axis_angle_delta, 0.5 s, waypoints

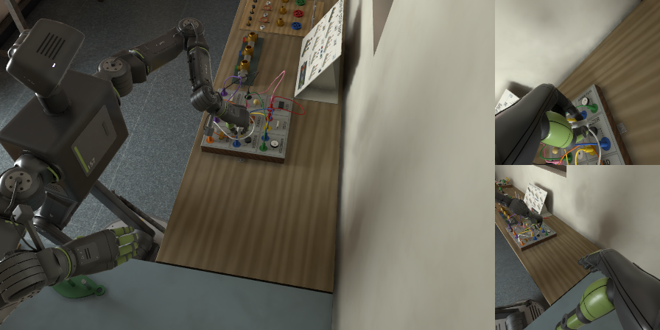R 323 -280 452, -31 38 -87, 77 64 1, 96, tips 15 -12 123, 21 106 124, 4 106 125, -13 107 122, -28 104 102. L 408 333 181, -5 24 -97, -95 -31 -3, 2, tips 17 -34 125, 16 -58 126, 7 -45 63, -10 -43 56, -22 -41 51. Base. Camera 722 -526 1247, -18 56 -81, 94 34 2

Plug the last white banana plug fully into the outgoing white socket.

right position: 0.0 0.0 0.0; rotation: -0.61 -0.35 -0.71 0.8; thumb: 0.0 0.0 0.0
left position: -3.1 8.5 0.0; rotation: 0.92 0.18 -0.34 22.0; gripper: 0.1; thumb: 0.1 -0.9 -0.2; index: 0.1 0.9 -0.3; middle: 0.0 0.0 0.1; ring: 0.0 0.0 0.0; little: 0.0 0.0 0.1
base: 0.0 0.0 0.0
